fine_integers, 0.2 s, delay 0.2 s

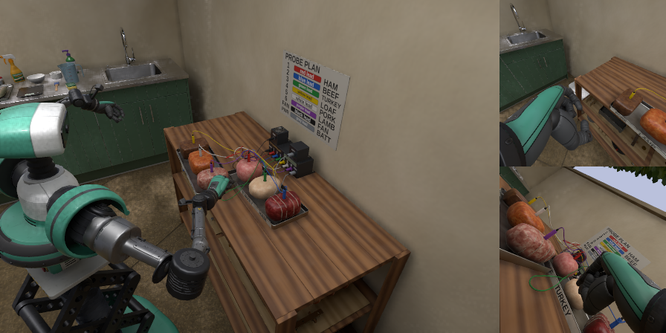R 551 -237 119, 70 -2 -72, 66 41 63, 0, tips 21 44 80, 18 47 124, 6 43 75, -10 40 66, -22 39 59. L 511 373 273, 35 -47 -81, -77 -63 4, 12, tips 17 -28 107, 17 -66 107, 7 -44 74, -10 -40 66, -21 -39 59. Base. Camera -155 -894 905, 65 49 -57, 60 -80 0
55064,-23679,11948,13318,20407,5208,0,2136,4364,8038,1770,4711,12435,597,4340,7454,-982,3980,6613,-2187,3900,5933,51150,37316,27305,24825,-11536,7759,1164,1731,-2814,10652,1739,-6602,10745,662,-4354,7372,-997,-4046,6609,-2103,-3930,5928,0,0,0

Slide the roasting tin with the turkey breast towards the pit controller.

60007,-26843,6201,13518,20417,5538,0,2136,4378,8010,1726,4767,12439,602,4383,7528,-1002,3944,6635,-2177,3893,6001,51178,37319,27273,24831,-11536,7754,1186,1728,-2761,10639,1690,-6615,10736,660,-4357,7340,-1004,-4045,6605,-2075,-3933,5943,0,-4,-1
